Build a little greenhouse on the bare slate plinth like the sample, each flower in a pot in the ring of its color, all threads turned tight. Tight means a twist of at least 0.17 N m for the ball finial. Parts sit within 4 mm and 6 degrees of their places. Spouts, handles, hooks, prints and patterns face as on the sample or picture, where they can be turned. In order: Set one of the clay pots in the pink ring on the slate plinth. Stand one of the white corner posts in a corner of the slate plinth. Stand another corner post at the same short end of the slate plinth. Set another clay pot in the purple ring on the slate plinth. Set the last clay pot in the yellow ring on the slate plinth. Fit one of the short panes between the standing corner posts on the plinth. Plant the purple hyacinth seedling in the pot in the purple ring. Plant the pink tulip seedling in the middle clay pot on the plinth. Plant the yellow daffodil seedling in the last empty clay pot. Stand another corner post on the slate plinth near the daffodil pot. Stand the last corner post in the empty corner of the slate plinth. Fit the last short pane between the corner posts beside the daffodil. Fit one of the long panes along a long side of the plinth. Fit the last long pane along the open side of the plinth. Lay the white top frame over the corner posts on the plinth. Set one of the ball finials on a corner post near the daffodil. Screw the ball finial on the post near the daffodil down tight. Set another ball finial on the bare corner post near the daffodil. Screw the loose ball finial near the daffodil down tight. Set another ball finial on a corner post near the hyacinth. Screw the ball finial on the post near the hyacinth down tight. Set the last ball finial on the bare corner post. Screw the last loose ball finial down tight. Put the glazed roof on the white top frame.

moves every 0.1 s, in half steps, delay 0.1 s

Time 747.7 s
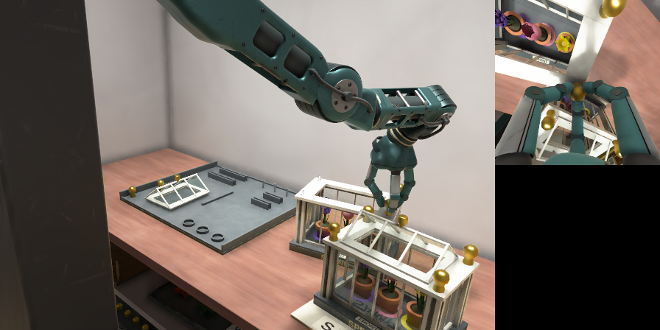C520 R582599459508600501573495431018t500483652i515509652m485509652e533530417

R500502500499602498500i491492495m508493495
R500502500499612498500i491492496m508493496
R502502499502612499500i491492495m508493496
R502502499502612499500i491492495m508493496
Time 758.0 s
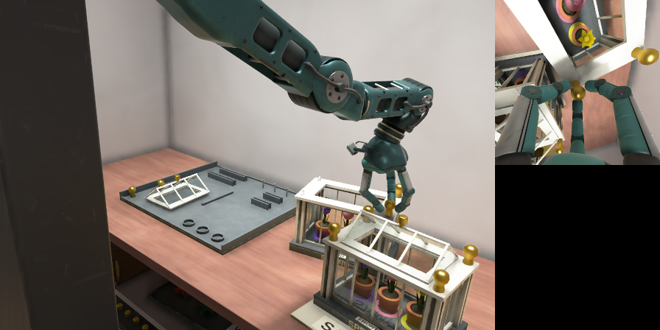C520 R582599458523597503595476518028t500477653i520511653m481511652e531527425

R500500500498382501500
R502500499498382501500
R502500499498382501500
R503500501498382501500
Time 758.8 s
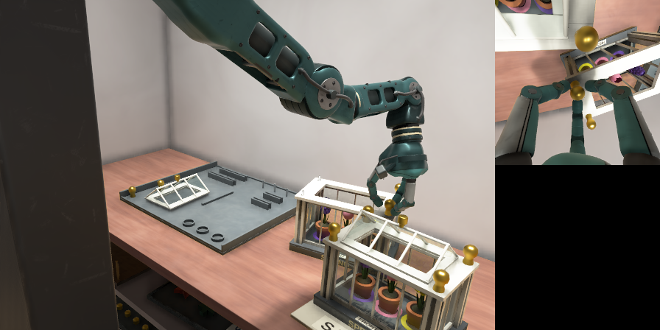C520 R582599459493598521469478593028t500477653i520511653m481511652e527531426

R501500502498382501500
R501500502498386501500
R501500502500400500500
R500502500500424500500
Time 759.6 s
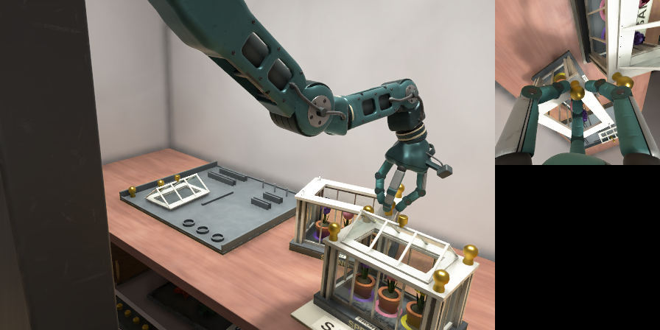C520 R583599459478598500402478504028t500477653i520511653m481511652e523538422

R500500500500504500500t500506500i495497500m504498500
R500500500500506500500
R500500500500510500500t500506500i495497500m504497500
R499500498500516500500t500500499i499499499m502499500
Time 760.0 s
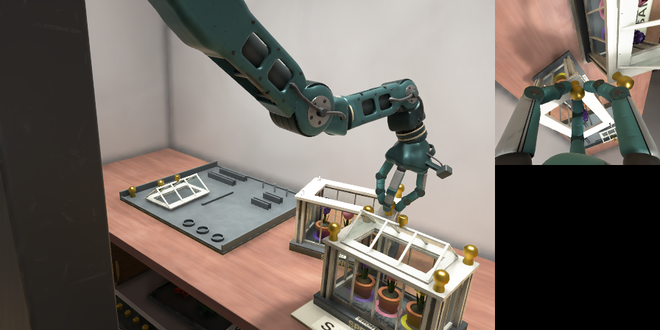C520 R583599459478598501403478506022t500481653i517510653m483510653e523538422

R499500498500528500500t500505498i494497497m505497498
R499500498500542500500t500508496i491495495m509495495
R499498498500556500500
R499498498500568500500
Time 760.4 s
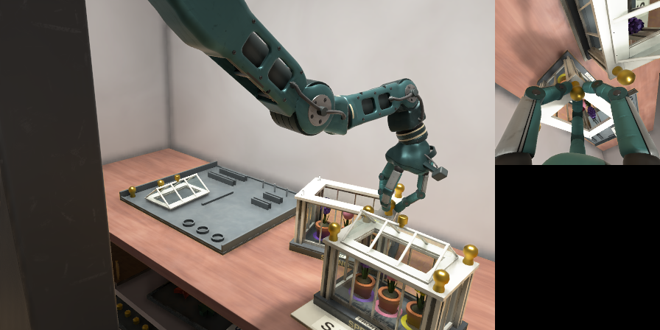C520 R583599459479598505406478525020t500482653i515509652m484509653e524537423

R499498498500586500500
R498498497500604500500
R498498497500614500500
R499498498500618500500t500508497i491495496m509494495
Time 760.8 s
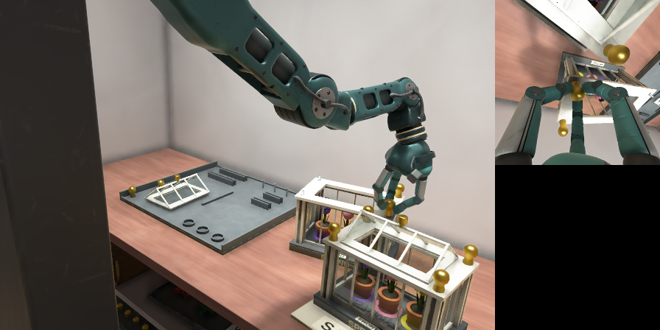C520 R582599459486598516437478574019t500482652i515509652m484509652e525534425

R497498499500618500500t500509496i490494495m511494494
R497498499500618500500i489494495
R497498499500618500500
R499496498501618502500
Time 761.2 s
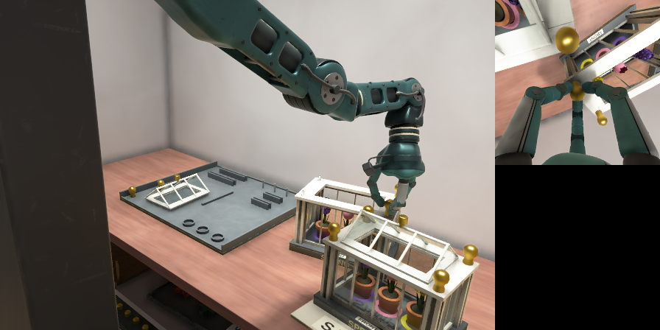C520 R582599459503598522514478597019t500483652i515509652m484509652e529528427

R499498498501618502500m511493494
R499498498500618500500
R497496499500618500500
R499498498502618499500
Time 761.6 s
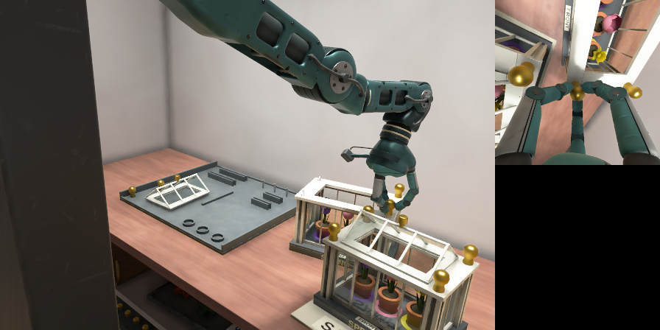C520 R582599459518598512582478553019t500483652i515509652m484509652e532524426

R500498500502618499500
R500498500502618499500
R500498500502618499500
R500498500502618499500
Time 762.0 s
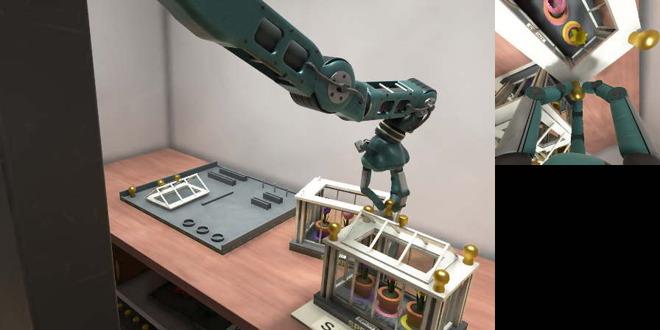C520 R582599459521598494594478474019t500483652i515509653m484509652e531528423

R500498500502620499500
R502498499502618499500
R501498497502618499500
R501498497499618498500
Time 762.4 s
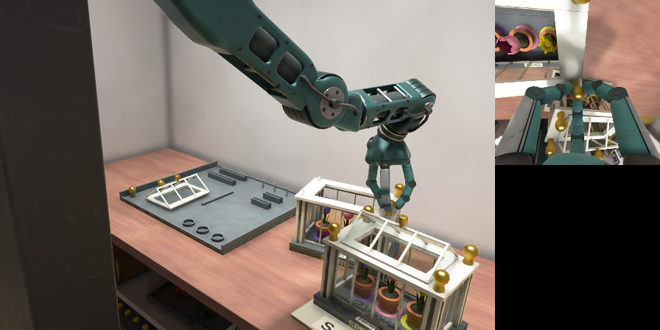C520 R582599459510598480543478412019t500482652i515509653m484509652e528534421

R501498497499618498500
R501498497501616497500
R501496497501598497500
R499496498501578497500
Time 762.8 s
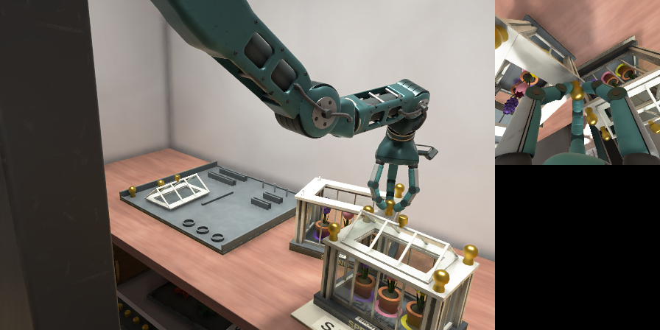C520 R583599459491597479464478410019t500482652i515509653m485509652e525538420

R499498498501544497500
R499496498498516497500
hold
R498498501499500498500
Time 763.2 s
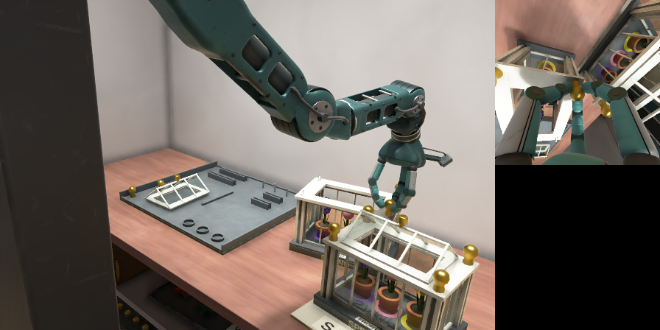C520 R583599459485598484434478429019t500482652i515509652m485509652e523539420

hold
hold
R497496499499492498500t500507497i492495496m507495496
R497496499499484498500t500502499i497498499m503498499
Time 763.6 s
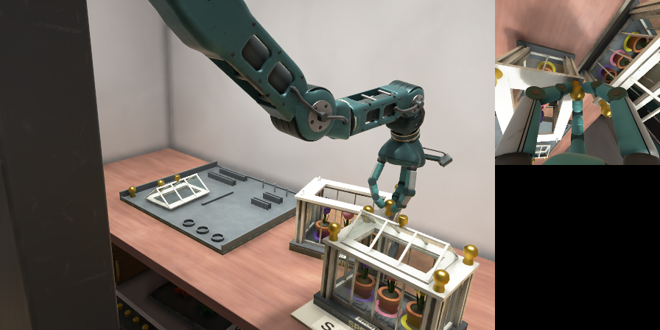C520 R583599459485598484433478429019t500482652i515509653m485509652e523539420

R497498499500472500500t500499500i501500500m499500500
R497498499500460500500t500499500i501501500m499501500
R497498499499444498500t500499500i501501500m498501500
R497498499499432498500t500499500i501501500m498501500
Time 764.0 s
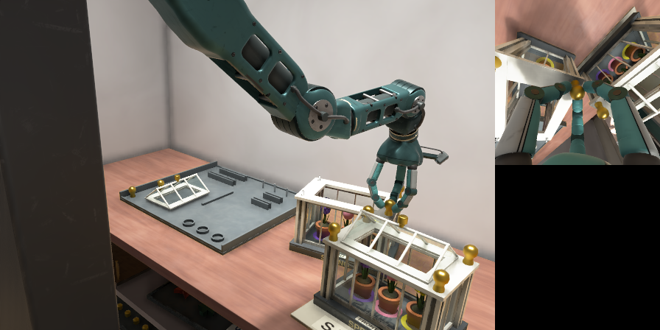C520 R582599459488598481447478418022t500480653i517510653m484509652e524539420

R498498501500412500500t500498499i502501499m498501500
R498500501500392500500
R497500499500384500500
R499500498498382501500
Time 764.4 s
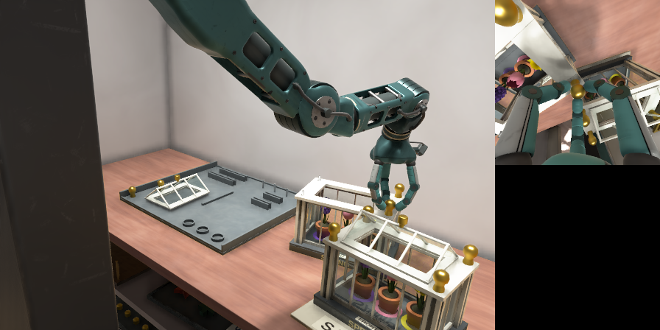C520 R582599459502597478505477403027t500478652i519511653m482510652e525537420

R499498498498382501500
R497500499500382500500
R497500499500382500500m499500500
R499500498498382501500
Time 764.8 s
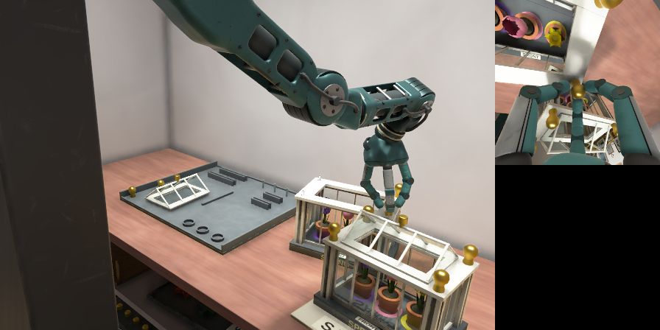C520 R582599459518597486576477440028t500477652i519511652m482511652e529532422

R501500497498382501500
R501498497498382501500
R501498497498382501500
R501500497500382500500
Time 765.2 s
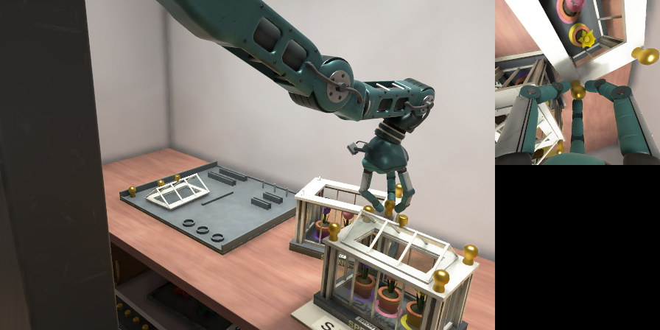C520 R582599458523597504596477518028t500477652i519511652m481511652e531527425

R500500500500382500500
R500500500498382501500
R502500499498382501500
R502500499500382500500
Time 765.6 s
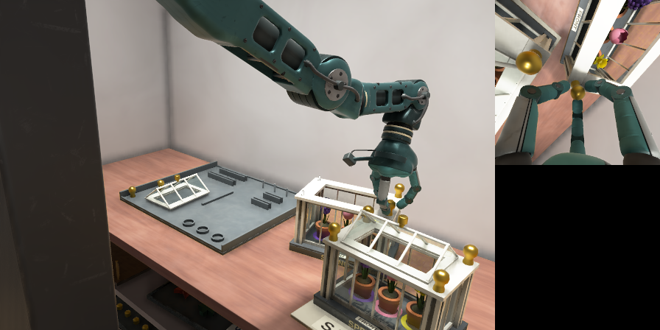C520 R582599458512597519550477584028t500477652i519511652m481511652e530527426

R503500501499382498500
R503500501499382498500
R501500502498382501500
R501500502498382501500
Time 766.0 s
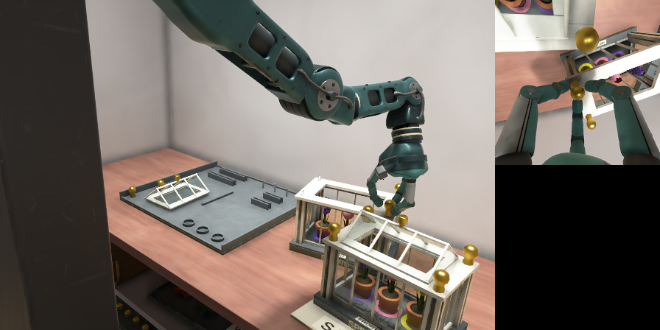C520 R582599458493597521469478592028t500477652i519511652m481511652e527532425

R502500503500382500500
R501500502500386500500
R501500502499402498500
R500500500499422498500
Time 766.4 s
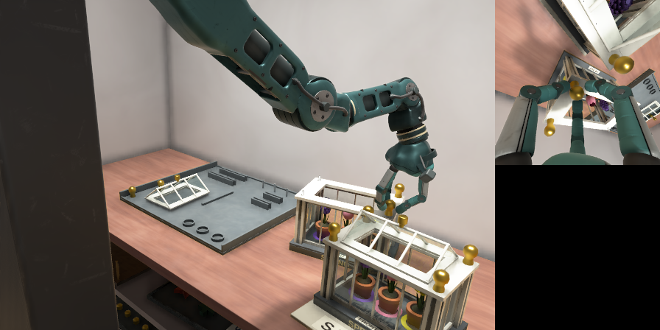C520 R582599459479597508411477539028t500477652i519511652m481511652e524536423

R500500500500456500500
R500500500502484499500
hold
hold
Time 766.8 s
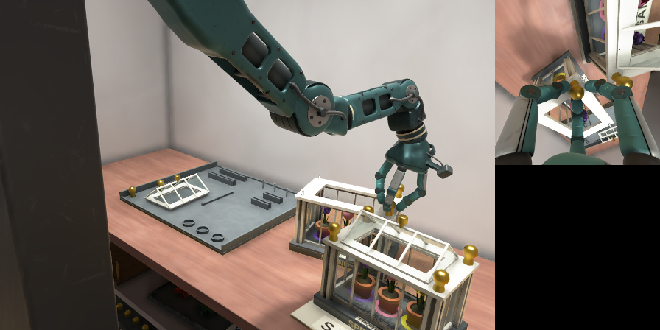C520 R583599459478598500402478504028t500477652i519511652m481511652e523538422

R500498500500504500500t500502500i498499500m502499500
R500498500500508500500t500504500i496498500m504498500
R500500500500510500500
R499500498498514501500t500504500i496498500m504498500
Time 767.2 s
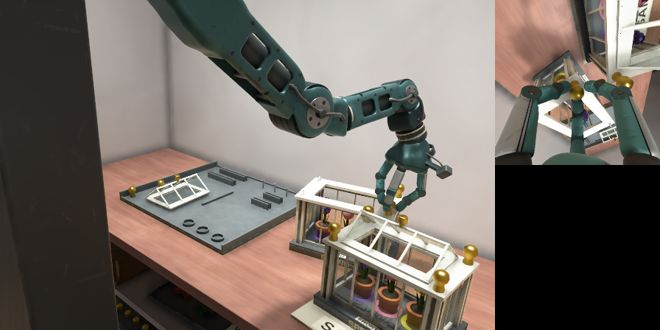C520 R583599459479598501403479506025t500479652i518510652m482510652e523538422

R499500498498528501500t500499500i496498500m499500500
R499500498500542500500i498499500
R499500498500556500500t500504499i496498498m505497498
R499500498500568500500t500508497i492496495m510494495
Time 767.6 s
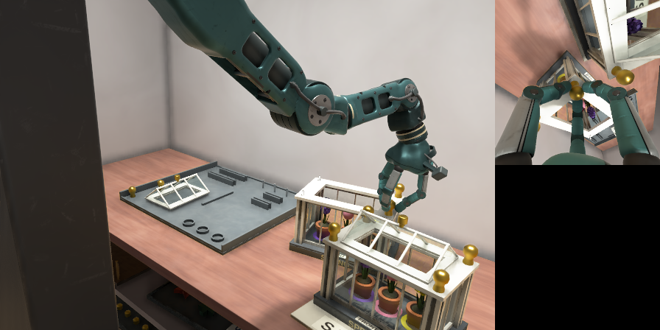C520 R582599458479598505406478525023t500479652i515509653m482510653e523537423

R499500498500586500500t500506498i494496496m509495496
R497500499500604500500t500506497i493496496m509495496
R497498499500616500500
R497498499498618501500t500507497i492496496m510494495
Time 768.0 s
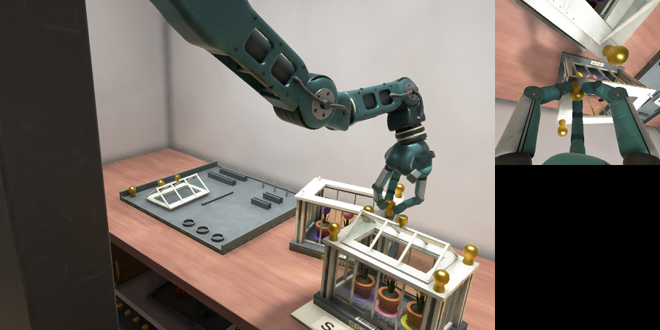C520 R582599459486598516437478574020t500481652i514508652m483510653e525534424

R497498499498618501500i491495496m511494495
R497498499500616500500t500508497i490494495m512493494
R497498499500618500500
R497498499500618500500
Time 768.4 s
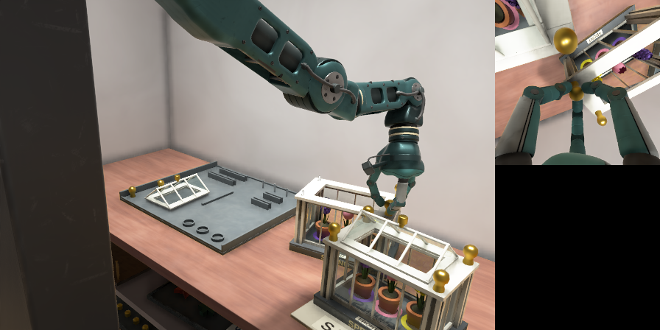C520 R582599459503598521514478597019t500481652i514508652m483510652e529528427

R499498498500618500500
R499498498500618500500
R497498499500618500500
R497498499500616500500
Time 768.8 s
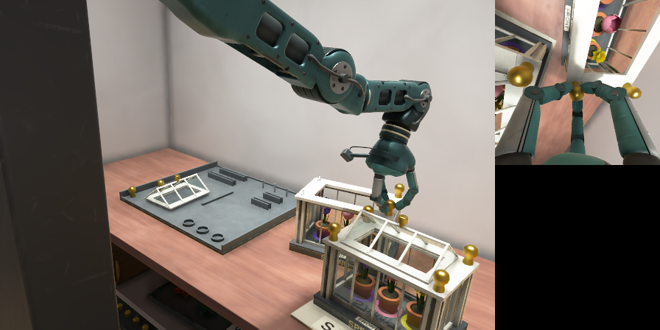C520 R582599459518598512582478554019t500481652i514508652m484510652e532524426

R499498498501618502500
R499498498501620502500
R499498498500620500500
R500500500499618498500
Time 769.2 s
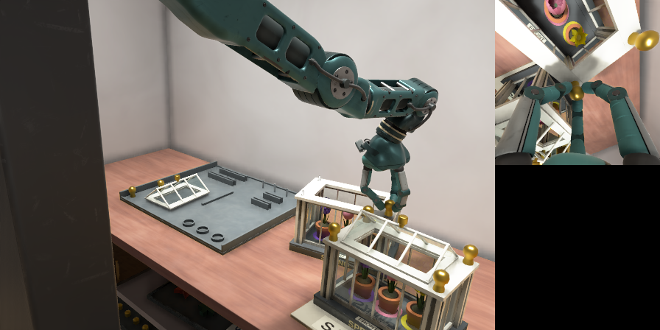C520 R582599459520598494594479475019t500481652i515508652m484509652e532527424

R500500500501618497500
R499498498501618497500
R499498498502618499500
R500500500502618499500i490495495m511495495
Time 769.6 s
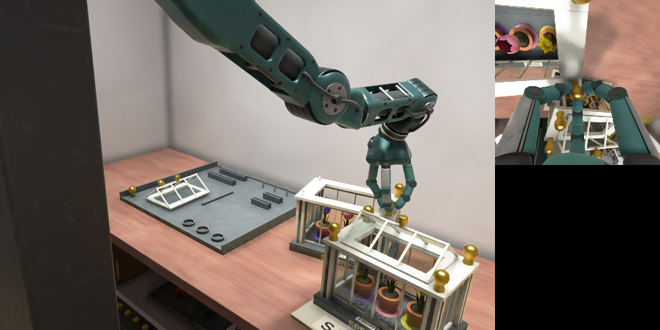C520 R583599459509598480543478413019t500481652i515509652m484509652e529533421

R502500499501618497500m511495495
R499498498498614497500t500508496i489494494m511495494
R499498498498598497500m511495494
R500500500501578497500t500509496m511496495
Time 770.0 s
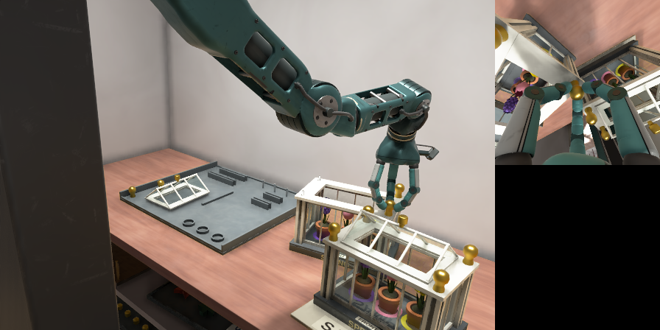C520 R583599459491597480464478409019t500481652i515509652m485509652e525537420

R500498500501544497500m511496495
Ri490494495m511496495
Rm511496495
R498498501499500498500m511496495
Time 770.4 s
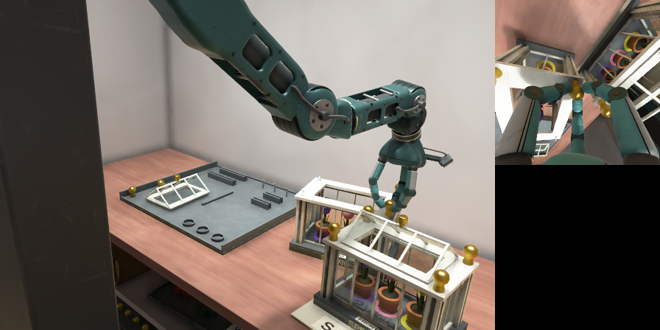C520 R583599459484598484434478428019t500481652i515509652m485509652e524538420

Rm512496495
Rm512496495
Rt500507497i492495496m509497496
R498498501499494498500t500502499i497498499m503499499
R498498501499486498500t500499500i501500500m499500500
